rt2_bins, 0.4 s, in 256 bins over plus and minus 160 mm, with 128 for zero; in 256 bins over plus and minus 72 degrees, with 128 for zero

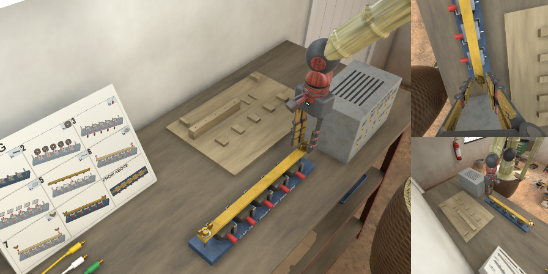R 422 186 948, 0 0 -100, 100 3 0, 34. Base. Camera -99 910 1740, 60 -44 -67, -59 -81 0

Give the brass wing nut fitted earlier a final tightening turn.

0 128 129 144 128 128 128 189 128 128 128
